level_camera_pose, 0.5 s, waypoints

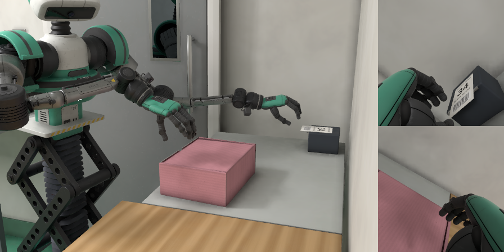R -35 356 1183, 29 96 2, 88 -25 -40, 78, tips 15 0 124, 21 93 125, 4 93 125, -12 93 122, -27 92 108. L 397 421 1589, 67 73 8, -73 64 26, 29, tips 15 -25 125, 21 -69 125, 4 -69 125, -13 -69 122, -27 -71 109. Base. Camera 531, 0 27 96, 100 1 0
R491589546529596502588475460078t500500500i500500500m500500500r500500500l500500500 L599605647567573508427564526029t500500500i500500500m500500500r500500500l500500500 B500500500

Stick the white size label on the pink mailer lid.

L609613644567574508427564526029
